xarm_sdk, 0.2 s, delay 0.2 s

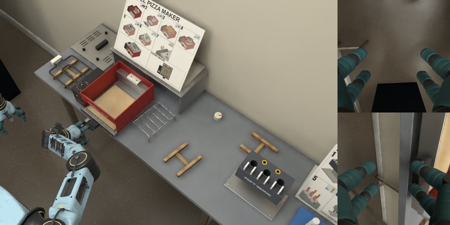R 556 63 884, 69 -18 -70, 68 -18 71, 45, tips 18 -31 131, 19 30 130, -19 29 130, -19 -31 131. L 402 305 1021, 0 0 -100, -95 32 0, 71, tips 18 44 131, 19 -43 131, -19 -43 131, -19 43 131. Base. Camera 25 -604 2237, 49 23 -84, 43 -90 1
right.set_servo_cartesian([556.1, 63.2, 884.3, 134.5, 0.2, 75.1])
right.set_gripper_position(340)
right.move_thumb(18.3, -31.3, 130.9)
right.move_index(18.6, 29.6, 130.4)
right.move_middle(-18.6, 29.3, 130.5)
right.move_ring(-18.6, -31.2, 130.8)
left.set_servo_cartesian([402.0, 305.5, 1020.7, -179.9, -0.1, -108.6])
left.set_gripper_position(537)
left.move_thumb(18.4, 43.5, 131.4)
left.move_index(18.6, -43.2, 130.9)
left.move_middle(-18.6, -43.0, 131.3)
left.move_ring(-18.6, 43.0, 131.3)
base.move(0.0, 0.0, 0.0)

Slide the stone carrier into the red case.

right.set_servo_cartesian([581.9, 56.4, 884.2, 134.6, 0.1, 75.2])
right.set_gripper_position(354)
right.move_thumb(18.3, -31.1, 130.9)
right.move_index(18.6, 32.2, 131.4)
right.move_middle(-18.6, 32.1, 131.4)
right.move_ring(-18.6, -31.4, 130.6)
left.set_servo_cartesian([402.4, 305.4, 1020.7, -179.9, -0.1, -108.6])
left.set_gripper_position(541)
left.move_thumb(18.4, 43.7, 131.4)
left.move_index(18.6, -43.6, 130.9)
left.move_middle(-18.6, -43.6, 131.2)
left.move_ring(-18.6, 43.0, 131.1)
base.move(0.0, 0.3, 0.0)
